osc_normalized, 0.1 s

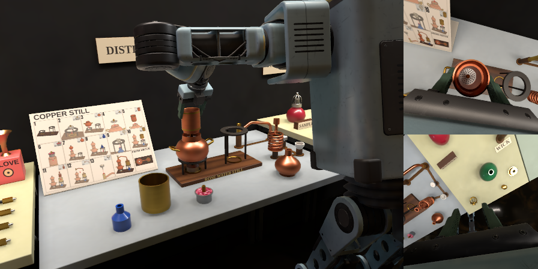R 483 -203 1127, 0 0 -100, 0 -100 0, 50. L 350 482 986, 47 16 -87, 33 -94 0, 69. Base. Camera -722 577 1257, 94 -12 -31, -14 -99 -4

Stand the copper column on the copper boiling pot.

[0.000, 0.000, 0.000, 0.000, 0.000, 0.000, 0.09, 0.004, 0.000, -0.021, 0.005, -0.004, 0.000, -0.07, 0.000, 0.000, 0.000]
